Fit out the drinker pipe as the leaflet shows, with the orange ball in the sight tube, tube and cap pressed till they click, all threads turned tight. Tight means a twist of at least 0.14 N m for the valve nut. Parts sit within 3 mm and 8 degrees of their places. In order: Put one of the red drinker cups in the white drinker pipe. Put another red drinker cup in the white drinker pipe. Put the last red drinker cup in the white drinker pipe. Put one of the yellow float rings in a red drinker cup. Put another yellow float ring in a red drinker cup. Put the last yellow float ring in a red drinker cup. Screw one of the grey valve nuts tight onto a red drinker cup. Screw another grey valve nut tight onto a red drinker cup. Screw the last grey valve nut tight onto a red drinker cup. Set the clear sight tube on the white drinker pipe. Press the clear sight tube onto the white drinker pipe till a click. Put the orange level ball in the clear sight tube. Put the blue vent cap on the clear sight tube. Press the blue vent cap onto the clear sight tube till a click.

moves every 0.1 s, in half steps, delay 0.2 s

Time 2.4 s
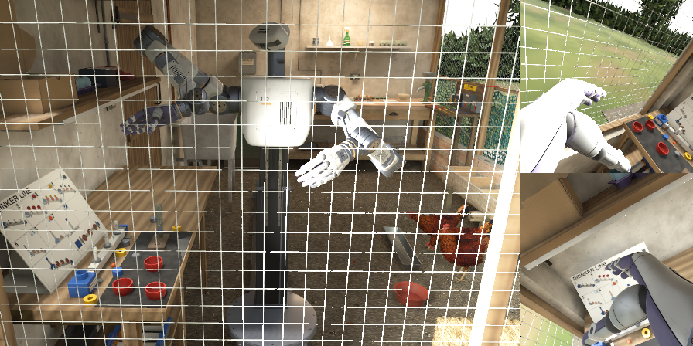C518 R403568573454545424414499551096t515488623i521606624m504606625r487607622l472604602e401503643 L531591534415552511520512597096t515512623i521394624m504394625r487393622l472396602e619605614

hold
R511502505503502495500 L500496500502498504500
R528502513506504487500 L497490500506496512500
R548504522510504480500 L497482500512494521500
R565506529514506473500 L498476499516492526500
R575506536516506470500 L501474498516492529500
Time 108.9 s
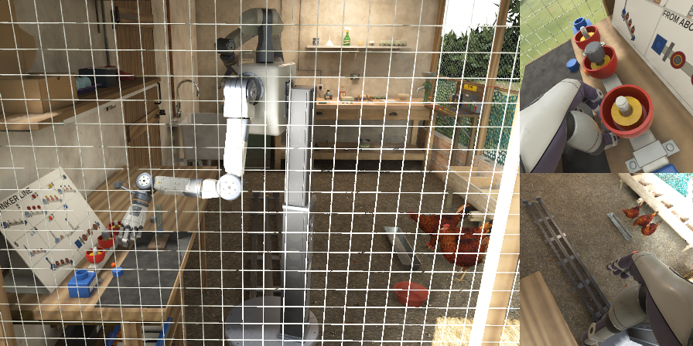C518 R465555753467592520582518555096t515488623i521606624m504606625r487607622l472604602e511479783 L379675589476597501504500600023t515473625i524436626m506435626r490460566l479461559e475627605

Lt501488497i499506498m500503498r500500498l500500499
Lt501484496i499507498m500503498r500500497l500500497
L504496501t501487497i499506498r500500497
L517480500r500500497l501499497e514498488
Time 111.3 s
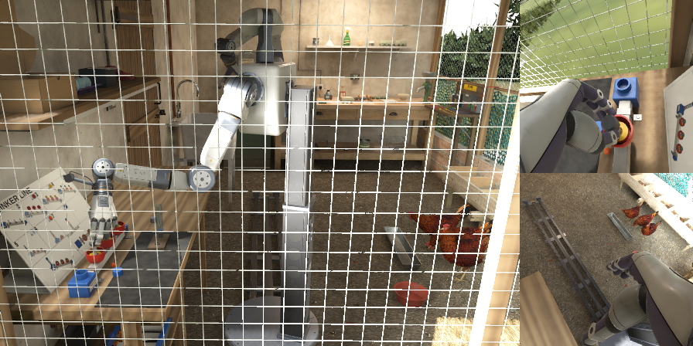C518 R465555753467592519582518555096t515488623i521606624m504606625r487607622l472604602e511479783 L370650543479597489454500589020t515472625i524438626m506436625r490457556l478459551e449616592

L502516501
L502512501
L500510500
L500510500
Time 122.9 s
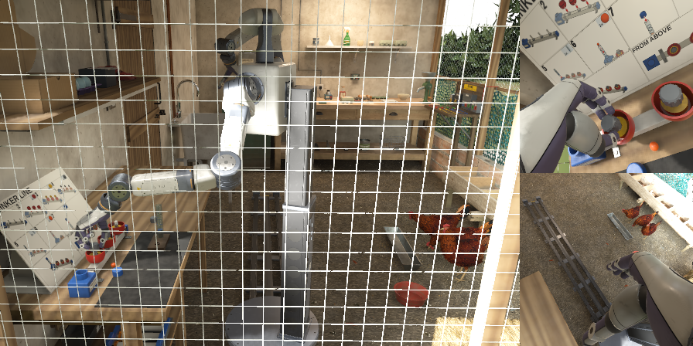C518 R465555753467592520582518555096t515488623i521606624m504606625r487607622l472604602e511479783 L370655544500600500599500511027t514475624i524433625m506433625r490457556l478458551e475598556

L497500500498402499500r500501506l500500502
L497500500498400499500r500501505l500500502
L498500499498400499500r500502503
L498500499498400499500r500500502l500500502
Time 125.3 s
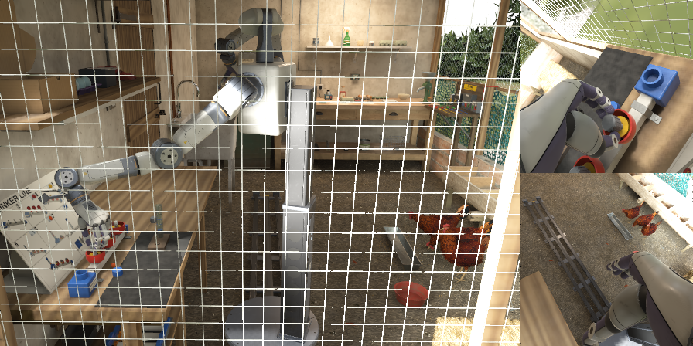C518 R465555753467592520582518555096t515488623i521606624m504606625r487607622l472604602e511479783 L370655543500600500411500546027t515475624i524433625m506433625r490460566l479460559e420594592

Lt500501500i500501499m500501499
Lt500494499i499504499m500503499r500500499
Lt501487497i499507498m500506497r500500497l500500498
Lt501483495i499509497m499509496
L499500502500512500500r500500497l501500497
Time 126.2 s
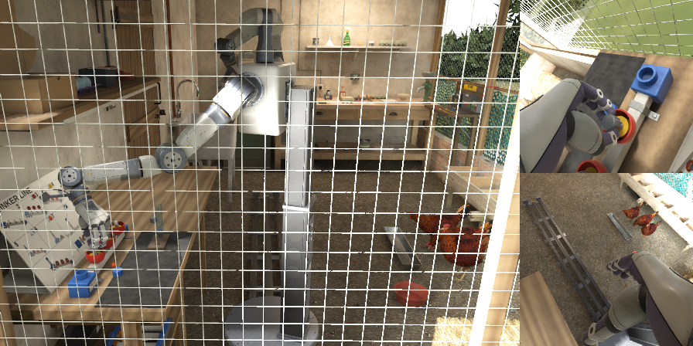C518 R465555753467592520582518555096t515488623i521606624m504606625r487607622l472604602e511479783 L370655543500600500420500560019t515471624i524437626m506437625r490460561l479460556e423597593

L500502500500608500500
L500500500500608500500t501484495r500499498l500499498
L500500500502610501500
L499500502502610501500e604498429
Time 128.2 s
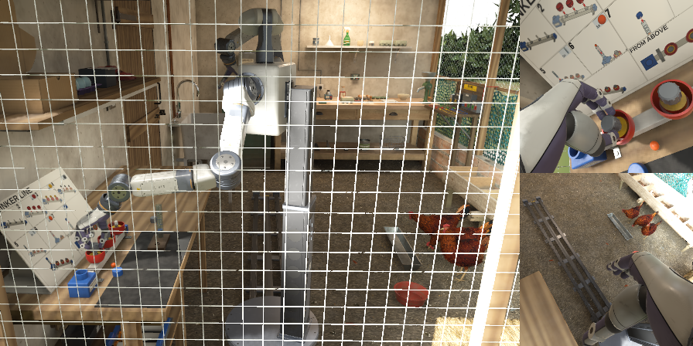C518 R465555753467592520582518555096t515488623i521606624m504606625r487607622l472604602e511479783 L370655544500600500600500505022t514473624i524436625m506436626r490457556l478458551e475597555

L498500499500424500500t501504500i500495500r500501504l501502505
L498500499500408500500t501501500m500498500r500502507l500501503
L497498498500404500500r500501504l501502505
L497498498498402499500r500500503l501502503
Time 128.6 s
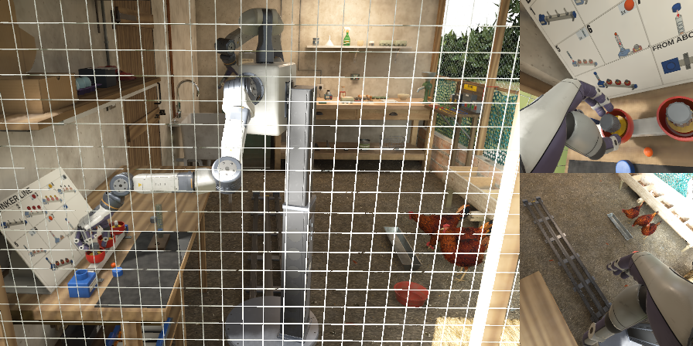C518 R465555753467592520582518555096t515488623i521606624m504606625r487607622l472604602e511479783 L370655544500600501590499545036t515479624i524428625m506427626r490458560l479460555e475602560

L500500497498400499500r500500502l501501503
L500500497498398499500r500500502
L498500499498400499500
L498500499498398499500r500501501l500500501e402490555
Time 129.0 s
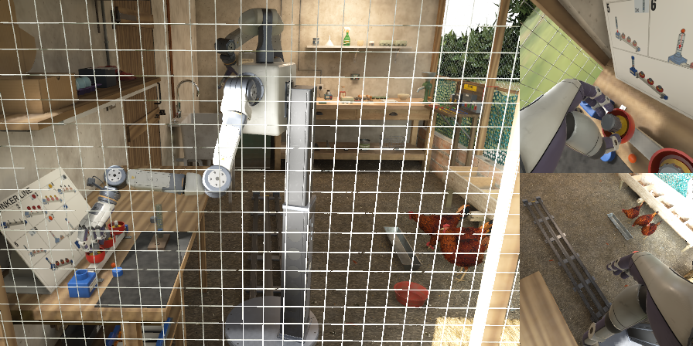C518 R465555753467592520582518555096t515488623i521606624m504606625r487607622l472604602e511479783 L370655543500600501538499593035t515478624i524428625m506428626r490459564l479461559e465613575

L500500500500400497500r500501501
L500498500500400497500
L500500500500400497500
L500500500498404499500
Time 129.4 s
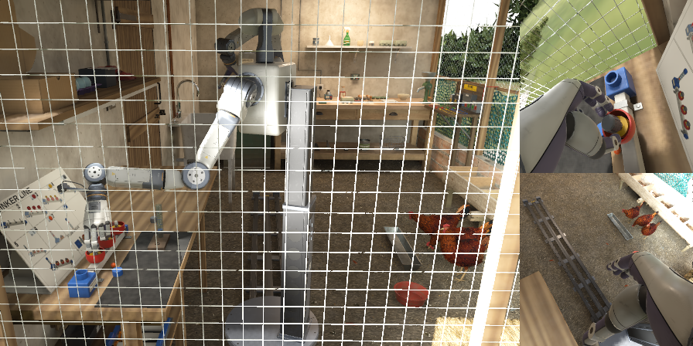C518 R465555753467592520582518555096t515488623i521606624m504606625r487607622l472604602e511479783 L370655543500600501466499594035t515478624i524428625m506428626r490460566l479461560e445612587

L500498500500412500500
L500498500501436498500
L502498501501470498500
hold
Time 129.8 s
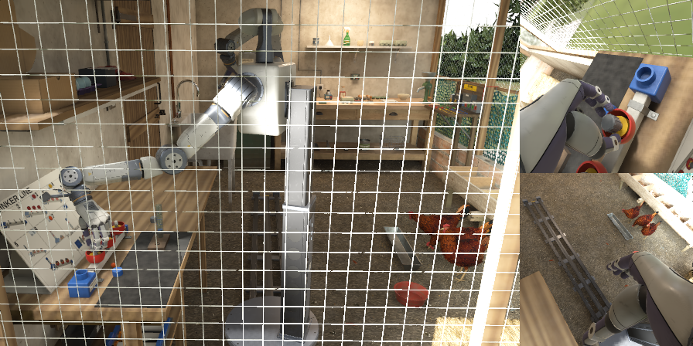C518 R465555753467592520582518555096t515488623i521606624m504606625r487607622l472604602e511479783 L370655543499600500415499552035t515478624i524428625m506428626r490460566l479461560e424599593

hold
Li500501500m500502500
Lt500496501i500505500m500506500
Li500505500
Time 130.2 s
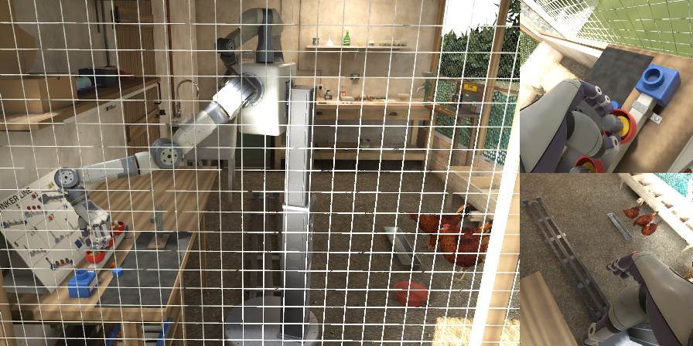C518 R465555753467592520582518555096t515488623i521606624m504606625r487607622l472604602e511479783 L370655543500600500411500546035t515478624i524428625m506428626r490460566l479461560e420593592

Lt500496500i500505500m500506500
Lt500494500i500505500m501506500
L500500500t500494500i500505500m501506500
Lt499500500i500506500m500501500
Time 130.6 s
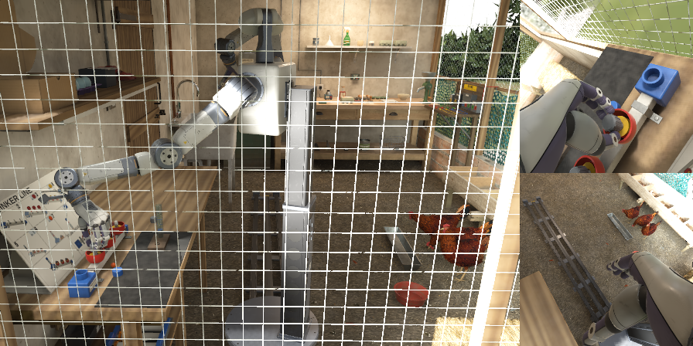C518 R465555753467592520582518555096t515488623i521606624m504606625r487607622l472604602e511479783 L370655543500600500411500546025t515474625i524434625m506435626r490460566l479461560e420593592

Lt500495498i499502499m499503498l500500499
Lt501488496i499505498m499506497r500500498l500500498
Lt501483495i499506497m500508496r500500497l501500497
Lt501487497m500506498r500500497
L500500500500512500500t501488497i499505499r500500497l501499497
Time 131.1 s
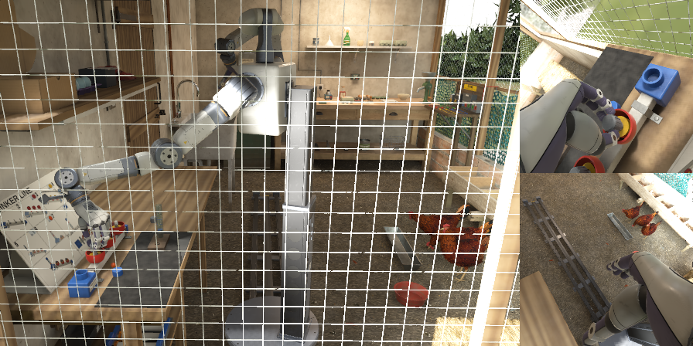C518 R465555753467592520582518555096t515488623i521606624m504606625r487607622l472604602e511479783 L370655543500600501411500546020t515472624i524436625m506437625r490460565l479461558e420593592

L500500500500532500500r500500497
L500500500499560502500i499506499r500500497l500500498
L498500499499586502500r500500497l500500498
L498500499500604500500t500487497i499507498m500507497l500500498e606570472
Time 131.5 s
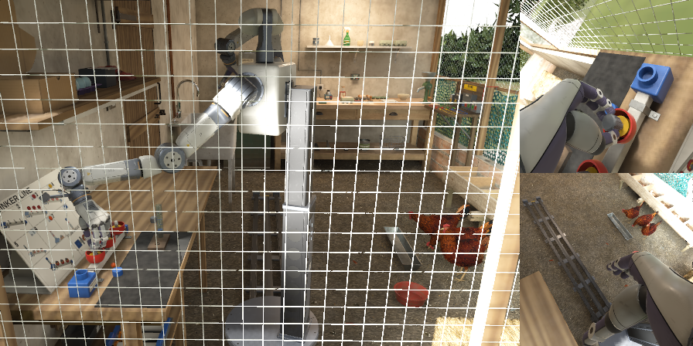C518 R465555753467592519582518555096t515488623i521606624m504606625r487607622l472604602e511479783 L370655543500600500420500560020t516471624i524435626m506437626r490460561l479460555e423597593

L498500499500610500500t501486496i499508498m500508497r500499497l500499498
L498500499500610500500t501484496l500499498
L500500500502608501500t501483495i498508497m500509496
L500500500502610501500r499499499l500499499e603498431
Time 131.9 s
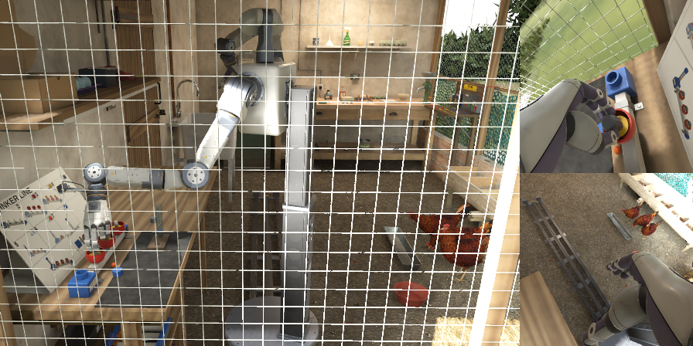C518 R465555753467592519582518555096t515488623i521606624m504606625r487607622l472604602e511479783 L370655543501600500484500599019t516471624i524436625m506437625r490459557l479460552e444612588

L499500502502610501500
L499500502502608501500t500484495m500508497r499498499
L499500502502608501500
L499498502500604503500
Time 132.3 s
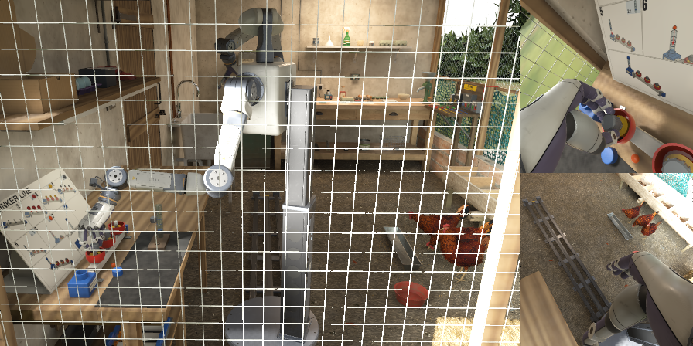C518 R465555753467592519582518555096t515488623i521606624m504606625r487607622l472604602e511479783 L370655543501600500561499579019t516471624i523436625m506437625r490458556l478459551e466612574

L499500502502594501500
L499498502502580501500
L499498502502548501500
hold
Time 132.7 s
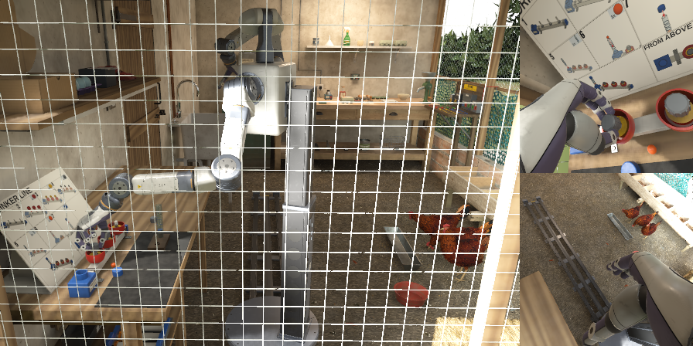C518 R465555753467592520582518555096t515488623i521606624m504606625r487607622l472604602e511479783 L370655543501600500598499517019t515471624i523436625m506437625r490457556l478459551e475600558

hold
hold
L499498502500496500500t501493498i500504499m500504498
L499500502500494500500t500501500i500499500m500499500
L499500502500492500500t500502500i500497500m500497500
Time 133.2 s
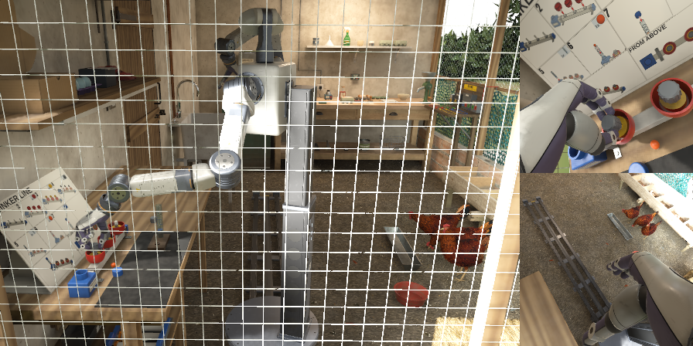C518 R465555753467592520582518555096t515488623i521606624m504606625r487607622l472604602e511479783 L370655543500600500600500504019t515471624i523436625m506437625r490457556l478459551e474596555

L500498500500484500500t500504500i500495500m500496500
L500500500501458498500t501506500i500494500m500492500r500502502l500501502
L500502500501428498500m500494500r500501504l500501503
L500502500500410500500t500502500r501503505l501503504
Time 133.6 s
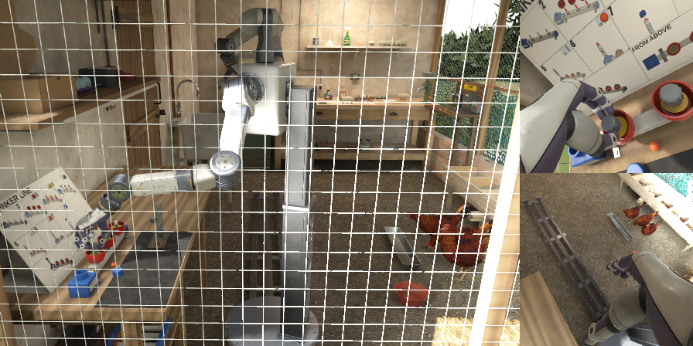C518 R465555753467592520582518555096t515488623i521606624m504606625r487607622l472604602e511479783 L370655543500600500599500510026t514474624i524433625m506434625r490457556l478459551e475597556

L500498500499402502500r500501506l501501505
L500498500498400499500
L497500500498400499500r500499503l500499503
L498502499498402499500r500500502l500500502
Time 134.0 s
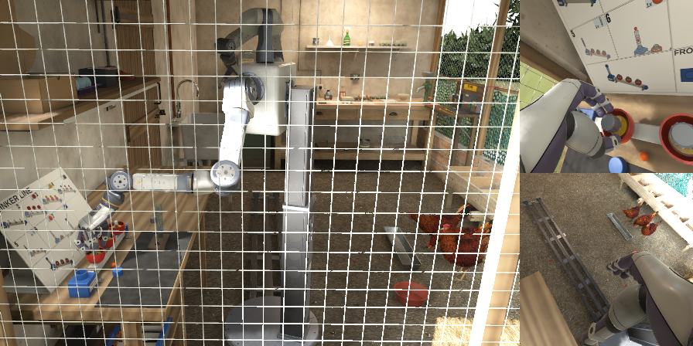C518 R465555753467592520582518555096t515488623i521606624m504606625r487607622l472604602e511479783 L370655543500600501576500565035t515479624i523429625m506428625r490460562l479461556e472608567

L500502500500402497500r500500502e411508559
L500500500500400497500
L500500500500400497500
L499500502500400497500
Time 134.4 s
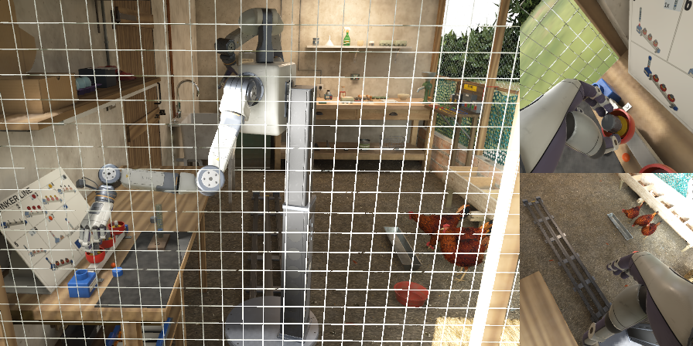C518 R465555753467592520582518555096t515488623i521606624m504606625r487607622l472604602e511479783 L370655543499600501512499599035t515478624i523429625m506428625r490460565l478461559e456614581

L499500502500402497500
L500500500500406497500
L500500500498412499500
L502498501500434500500
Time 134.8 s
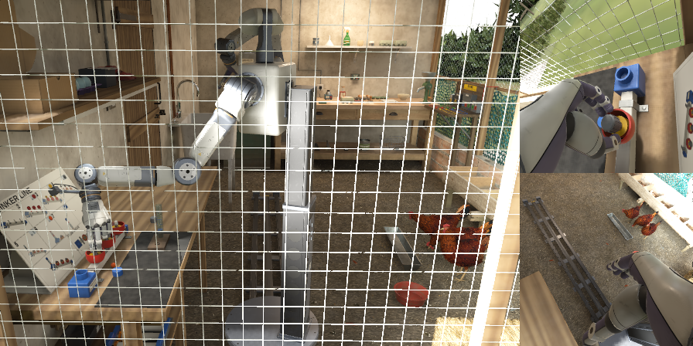C518 R465555753467592520582518555096t515488623i521606624m504606625r487607622l472604602e511479783 L370655543499600501442499582035t515478624i523429625m506428625r490460566l478461559e434607591

L502498501500468500500
hold
L502500501
hold
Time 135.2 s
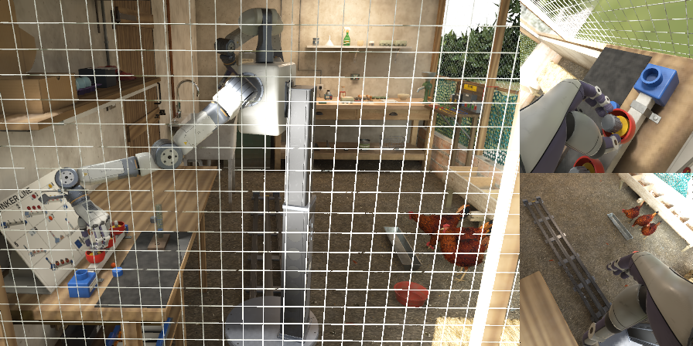C518 R465555753467592520582518555096t515488623i521606624m504606625r487607622l472604602e511479783 L370655543500600500411500546035t515478624i523429625m506428625r490460566l478461559e420594592

hold
Lt500495500i500504500m500505500
hold
Lt500495500i500504500m500505500
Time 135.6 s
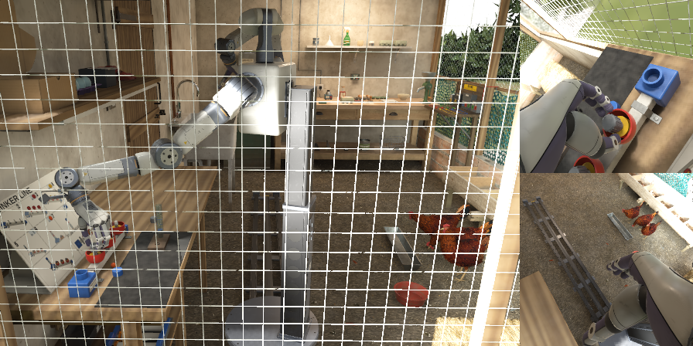C518 R465555753467592519582518555096t515488623i521606624m504606625r487607622l472604602e511479783 L370655543500600500411500546034t515478624i523429625m506428625r490460566l478461559e420594592

Lt500496500i500504500m500505500
Lt500496500i500504500m500505500
Lt500501500i500504500m500505500
Lt500497499i500501500m500502499
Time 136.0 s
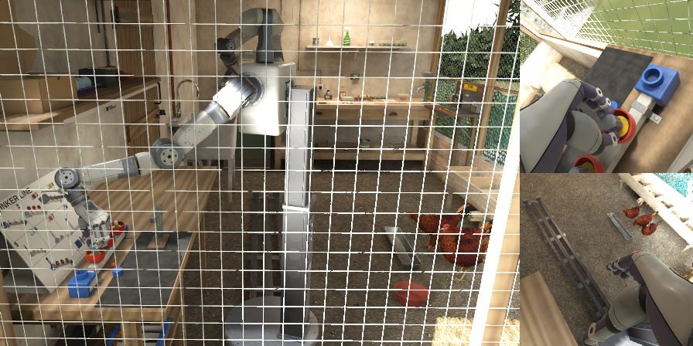C518 R465555753467592519582518555096t515488623i521606624m504606625r487607622l472604602e511479783 L370655543500600500411500546023t515473624i524434625m506435626r490460566l478461559e420594592

Lt501490498i499503499m500504498r500500498l501500499
Lt502483495i499505498m500506497r500500497l501500497
Lt502482495i499507498m500507497r500500497
L500500500500510500500i499508498m500509497r500500497l501499497
L500500500500530500500r500500497
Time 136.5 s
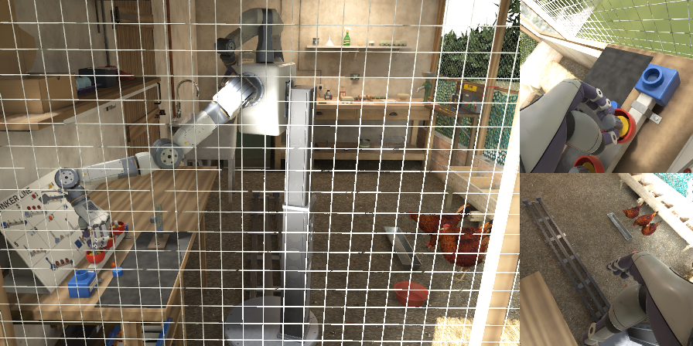C518 R465555753467592520582518555096t515488623i521606624m504606625r487607622l472604602e511479783 L370655543500600500411500546020t515471624i523435625m506436625r490460563l479461557e420594592

L500500500500556500500l500499498
L500500497500584500500t500484495r500500497l500500498e585574487
L498500499500604500500
L500500500500610500500r500499497l500499498
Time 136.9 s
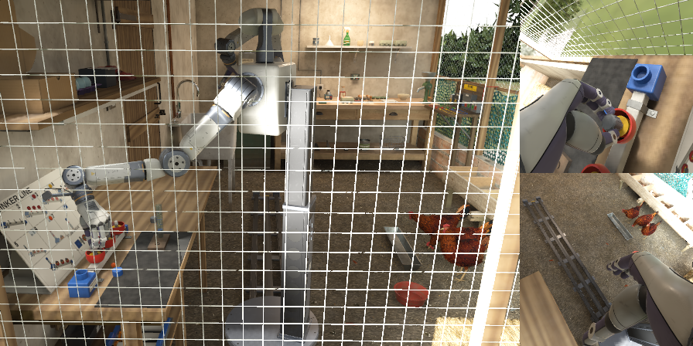C518 R465555753467592519582518555096t515488623i521606624m504606625r487607622l472604602e511479783 L370655543500600500429500570019t516471624i524435625m506437626r490460560l479460554e427601593

L498500499502608501500
L498500499502610501500
L500500500500610500500r500499499l500499499e604498429
L500500500500608500500
